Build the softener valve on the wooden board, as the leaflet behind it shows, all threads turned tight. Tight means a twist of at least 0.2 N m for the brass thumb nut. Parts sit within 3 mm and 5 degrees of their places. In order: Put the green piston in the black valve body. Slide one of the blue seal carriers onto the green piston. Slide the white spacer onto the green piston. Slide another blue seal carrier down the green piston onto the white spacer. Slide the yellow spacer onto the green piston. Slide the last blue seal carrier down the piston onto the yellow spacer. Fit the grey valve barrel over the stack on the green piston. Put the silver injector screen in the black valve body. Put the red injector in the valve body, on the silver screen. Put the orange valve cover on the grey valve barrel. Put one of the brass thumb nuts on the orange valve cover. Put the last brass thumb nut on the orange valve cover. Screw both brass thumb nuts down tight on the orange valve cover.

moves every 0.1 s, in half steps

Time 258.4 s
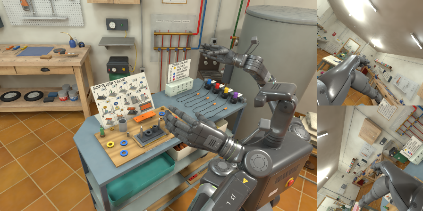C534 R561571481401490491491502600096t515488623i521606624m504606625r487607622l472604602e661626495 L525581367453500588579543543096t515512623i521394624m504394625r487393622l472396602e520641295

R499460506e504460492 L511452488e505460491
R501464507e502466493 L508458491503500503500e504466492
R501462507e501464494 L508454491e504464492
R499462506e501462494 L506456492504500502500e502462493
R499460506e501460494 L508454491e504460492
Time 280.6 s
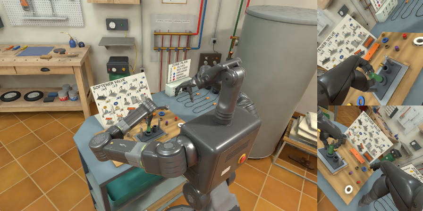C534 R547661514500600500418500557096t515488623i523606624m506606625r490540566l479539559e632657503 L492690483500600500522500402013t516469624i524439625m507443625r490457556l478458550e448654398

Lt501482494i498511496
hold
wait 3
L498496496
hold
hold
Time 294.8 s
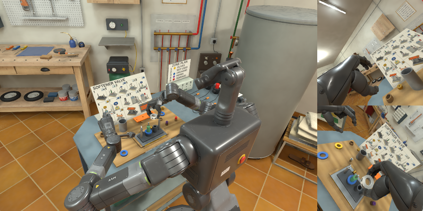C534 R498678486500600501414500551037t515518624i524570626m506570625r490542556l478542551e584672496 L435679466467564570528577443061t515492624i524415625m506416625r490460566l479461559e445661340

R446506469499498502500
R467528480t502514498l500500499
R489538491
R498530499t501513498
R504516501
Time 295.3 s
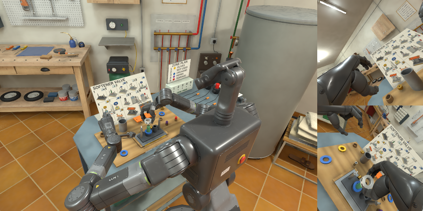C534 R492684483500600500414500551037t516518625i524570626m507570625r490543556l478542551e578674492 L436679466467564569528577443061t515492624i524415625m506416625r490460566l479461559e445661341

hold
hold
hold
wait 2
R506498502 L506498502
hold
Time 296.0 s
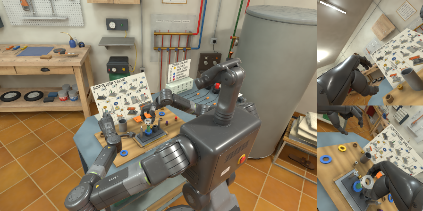C534 R492685483500600500414500551037t516518625i524570626m507570625r490543556l478542551e579675492 L436679466467564569528577443061t515492624i524415625m506416625r490460566l479461559e445661341

L506496502
hold
hold
hold
R503498500504500498500
R503502500505500496500
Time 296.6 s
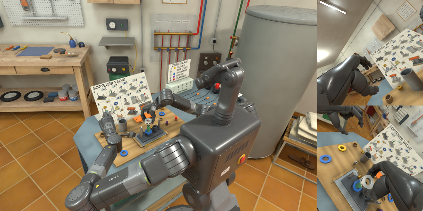C534 R492685483500600501414500551037t516518625i524570626m507570625r490543556l478542551e579675493 L436679466467564569528577443061t515492624i524415625m506416625r490460566l479461559e445661341

R503514500505500496500
R504530501504500498500
R504546501504500498500
R504556501
R503560500
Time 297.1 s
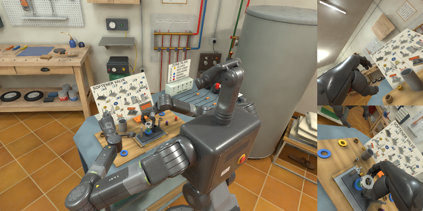C534 R492694484503600505414500551037t516518625i524570626m507570625r490543556l478542551e581678491 L436679466467564569528577443061t515492624i524415625m506416625r490460566l479461559e445661341

R503558500
R503542500e516512495
R503526500t501514498
R503510500
hold
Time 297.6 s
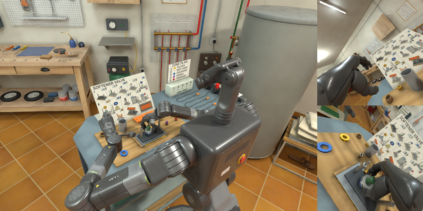C534 R492703484503600505414500551037t516518625i524570626m506570625r490543556l478542551e585681489 L436679466467564569528577443061t515492624i524415625m506416625r490460566l479461559e445661341

hold
Rt500507499i499496499m500497499 L503498500
R503496500t500499500i500499500m500499500
Ri500501500m500501500
Rt500499500i500501500m500502500
Rt500498500i500502500m500502500
R503496500t500497500i500503500m500503500
R503486500t500496500i500507500m500507500r500498504l500499503
R502476501t500499500r500499503
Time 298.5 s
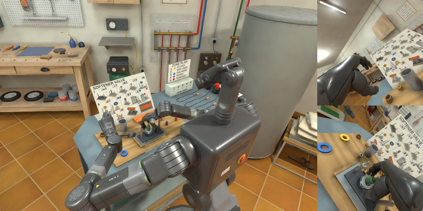C534 R492702484503600504414500551049t515513625i524577626m507576625r490542558l478541552e584681490 L436679466467564569528577443061t515492624i524415625m506416625r490460566l479461559e445661341

R502470501i499504500r500498507l501498506
R503474500t500501500m500502500r500499504l501499503
R504482498r500500504
Rr500500502l500500502
R503496500t500501500r500500502
R502498501r500500502
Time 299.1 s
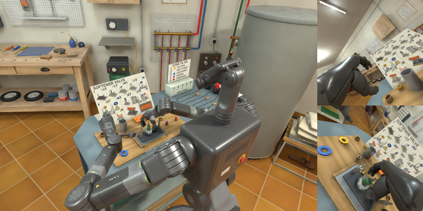C534 R492698484503600505414500551050t515514625i524579626m507579625r490541564l478539558e583679491 L436679466467564569528577443061t515492624i524415625m506416625r490460566l479461559e445661341

Rr500500502l501500502
Rt499505500i500495500m500495500r500499502
Rr500499501
Rt500505500i500494500m500495500
Rt500504500i500494500m500495500
Rt500504500i500494500m500495500
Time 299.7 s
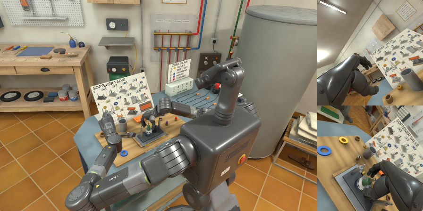C534 R492698484503600505414500551038t515520625i524572626m507573625r490540566l479539559e583679491 L436679466467564569528577443061t515492624i524415625m506416625r490460566l479461559e445661341

Rt500504500i500494500m500495500
Rt500505500i500494500m500495500
Rt500505500i500494500m500495500
Rt500505500i500494500m500495500
Rt500506500i500493500m500495500
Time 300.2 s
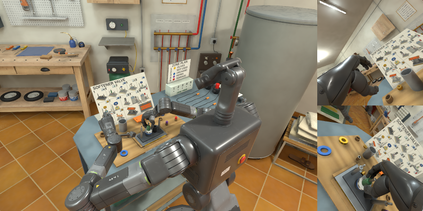C534 R492698484503600504414500551022t515526625i524563626m507565625r490540566l479539559e583679491 L436679466467564569528577443061t515492624i524415625m506416625r490460566l479461559e445661341

Rt500506500i500493500m500495500
Rt500501499i500498499m500495500
Rt500500499m500495500
Rm500495500
Rt500502500m500499500
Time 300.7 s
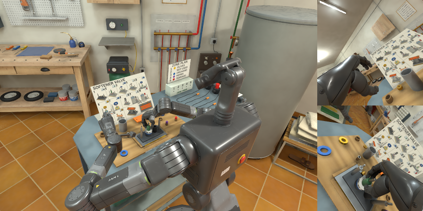C534 R492698484503600505414500551016t515528625i524560625m507558626r490540566l479539559e583679491 L436679466467564569528577443061t515492624i524415625m506416625r490460566l479461559e445661341

Rt501515496i499492498m499495497r500500498l500500499
Rt502525492i498487496m499490495r500500497l500500497
Rt503526491i497487495m499489494r500500497
Ri497487495r500500497l501500497
Ri497486495r500500497
Rt503525491r500500497l501501498
Rr500500497l500500498
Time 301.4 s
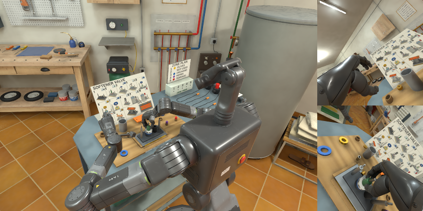C534 R492698484503600504414500551013t514530624i524559626m506557625r490540561l479540555e583679490 L436679466467564569528577443061t515492624i524415625m506416625r490460566l479461559e445661341

hold
Rr500501497l500500498
hold
hold
Rr499501499l500501499
hold
hold
Rr500501499l500501499
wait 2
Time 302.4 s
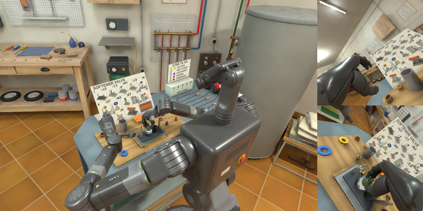C534 R492698484503600505414500551013t514530624i524559626m506557625r490543556l478542551e583679490 L436679466467564569528577443061t515492624i524415625m506416625r490460566l479461559e445661341

R503498500t503526490m500489495r500501499
R503500500
R503504500t504527490i497485494
R503508500
R503512500t504528489i497484494m499488494
R503516500t504532487i497483493m498486493
R503520500t505534485i497481492m498485492
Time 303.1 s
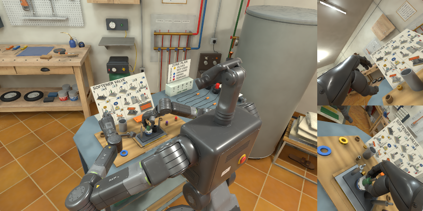C534 R492698484502600505414499551011t514531624i524559626m505556625r490543556l478542551e583679490 L436679466467564569528577443061t515492624i524415625m506416625r490460566l479461559e445661341

R503522500
hold
Rm502489495
hold
Ri495482493m501488493
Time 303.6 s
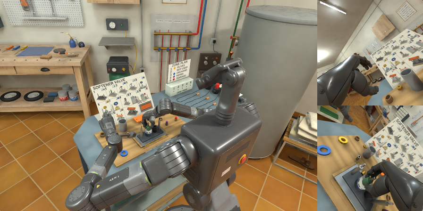C534 R493698484502600505414499551010t516532624i526560626m506554624r490543556l478542551e583680490 L436679466467564569528577443061t515492624i524415625m506416625r490460566l479461559e445661341

hold
R501518498t502525491i496486495m500490495 L500500500498500499500
R501508498t501509498i499495499m500496499 L508508496492500497500
R501500498t500499500i501500500m501500500 L514518491484498491500
R501500498t500499500i500501500m500501500 L524528485475496486500
Rt500499499i500502499m500502499 L531536479469494481500
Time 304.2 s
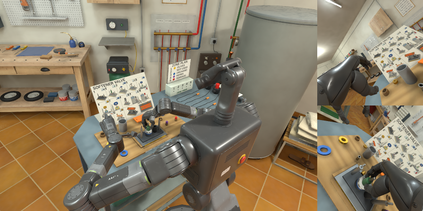C534 R492698484503600505414500551014t516529624i526561626m506555625r490543556l478542551e583679490 L439683464470572562533569436061t515492624i524415625m506416625r490460566l479461559e444659341

Rt500499500i500502500m500503500 L538542474465492480500
Rt500496500i500506500m500509501r500499501l500499501 L539544472465492480500e489482514
Rt500489501i499510500m500517501r500499502 L538542474465494480500
R503494500t500486500i498514499m500522500r500498506l501498505 L536542472463494479500
R502478501t499484500i498516499m500519500r500499504l501499504 L538544474463494479500
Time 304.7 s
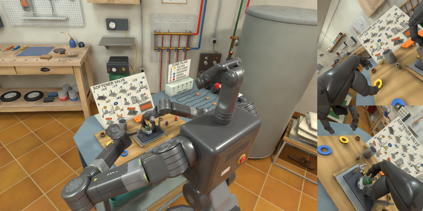C534 R492698483503600504414500551038t516519624i525572626m506573625r490541558l478540553e583679490 L448695456481592535547540421061t515492624i524415625m506416625r490460566l479461559e442655345

R503456502i499513500m500512500l501498504 L537546475463492479500
R504438508r500500502l501499503 L537546475465492480500
R508430516499502502500t500498500 L534542476466494482500
R513442533499506502500r500500502l500500502 L529536479471494483500
R521466549499508502500r500500502 L522526484477496487500
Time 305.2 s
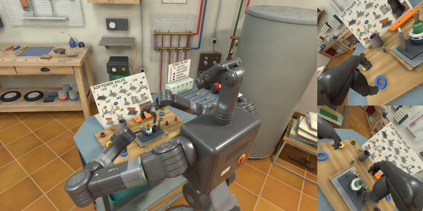C534 R493685487502600504415500552061t515508624i524585626m506585625r490541563l479539558e580674493 L457707448497600505556506418061t515492624i524415625m506416625r490460566l479461559e442657352

R528496572500512500500r500500502l500500501 L513514493488498493500
R533518586499514502500r500500502l500500501 L507502498
R537534596499516502500e557502518
R537538599499516502500r500499501
R538538602499516502500
